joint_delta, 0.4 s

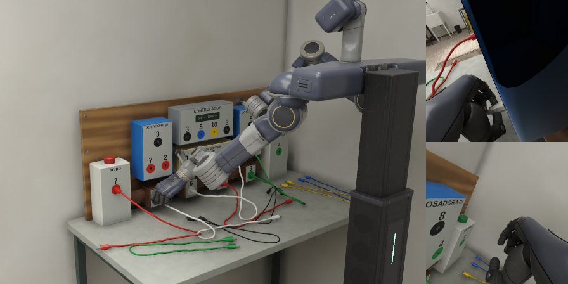R joints -4 111 -128 88 81 -115 162, 496 -146 298, 33 -44 -84, 14 -85 50, 13, tips 17 27 106, 17 67 107, 6 43 74, -10 40 66, -21 39 59. L joints 31 49 -77 59 4 -86 133, 605 324 40, 36 7 -93, 5 -100 -6, 2, tips 17 -35 106, 18 -58 108, 7 -45 63, -10 -43 56, -22 -42 50. Torso joints 645. Base. Camera -932 1291 769, 76 -60 -26, -62 -79 1

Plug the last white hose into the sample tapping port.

R500498498495498503495501t500500500i500500500m500500501r500500499l500500500 L451519525438514510510498t505472480i507528476m500500500r500500500l500500499 B500500500
